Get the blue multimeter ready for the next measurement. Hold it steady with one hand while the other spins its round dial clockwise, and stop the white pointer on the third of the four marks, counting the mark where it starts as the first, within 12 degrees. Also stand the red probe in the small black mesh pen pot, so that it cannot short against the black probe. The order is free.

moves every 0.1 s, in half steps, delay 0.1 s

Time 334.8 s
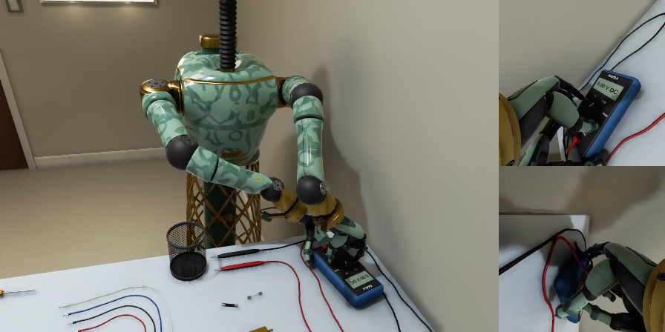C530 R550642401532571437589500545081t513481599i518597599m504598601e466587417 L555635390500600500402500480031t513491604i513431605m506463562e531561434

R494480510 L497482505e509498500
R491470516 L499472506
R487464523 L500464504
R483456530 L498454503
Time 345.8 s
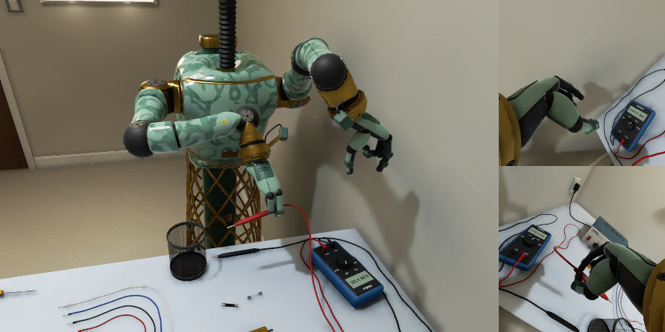C530 R516605396522597505523500403000t515530590i518547592m505538553e445574411 L555579391500600500402500480031t513491604i513431605m506463562e531541443

R494434503508500465500e464506498
R477456501508500465500t502509496
R458472497508500465500
R439486498508500465500
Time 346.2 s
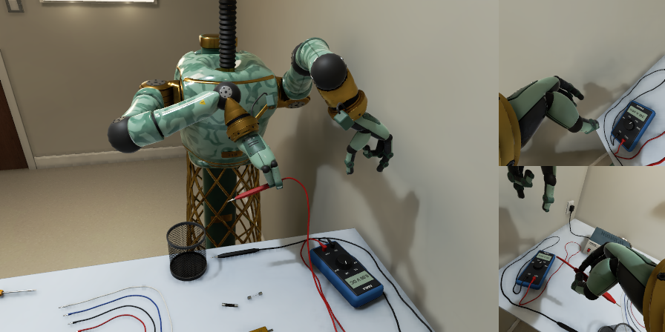C530 R514592397546588511523500403000t515530590i515547592m505538553e433576411 L555579391500600500402500480031t513491604i513431605m506463562e531541443

R423498498508498465500
R412506496508498465500
R409508494510500466500e379518572
R415510496510500466500e391498583
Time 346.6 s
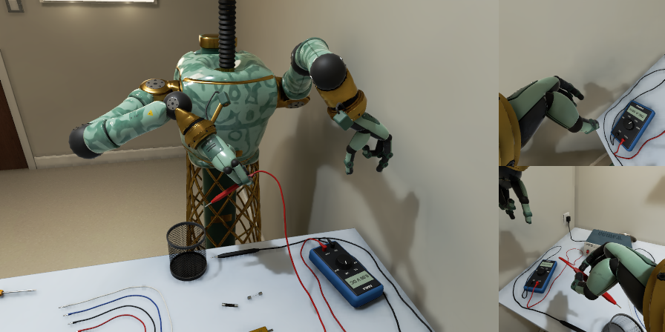C530 R497591396568571517524500403000t515530590i515546592m505538553e407582423 L555579390500600500402500480031t513491604i513431605m506463562e531541443

R423512498510498466500
R439512498509498468500
R455508498507500472500
R473506499506502478500
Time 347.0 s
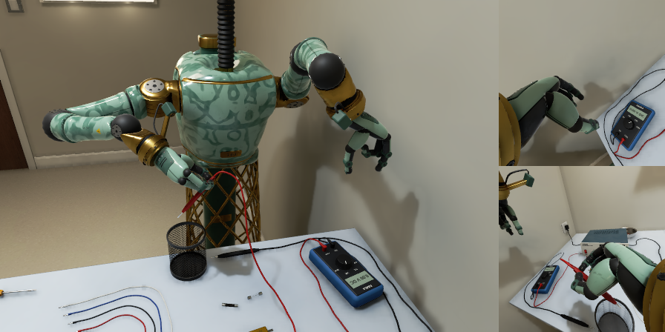C530 R481593395584550522525500403000t515530590i516546592m505538553e392580439 L555579391500600500402500480031t513491604i513431605m506463562e531542443

R487504499503502486500
R495502502t501508497i502492495
Rt500504498i501494496
R502500504t500504499i500495497
